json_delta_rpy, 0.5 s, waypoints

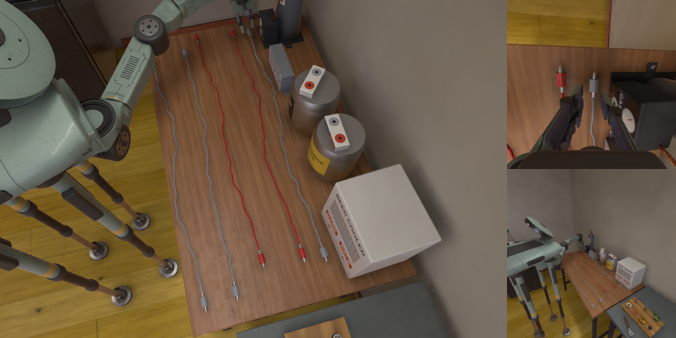R 903 273 66, 15 0 -99, 93 -34 14, 28. Base. Camera 279 -676 1100, 24 36 -90, 82 -57 -1

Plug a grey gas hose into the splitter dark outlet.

{"arm": {"position": {"x": 10.5, "y": -6.6, "z": -44.5}, "rotation": {"roll": 0.0, "pitch": 0.1, "yaw": -0.8}}}
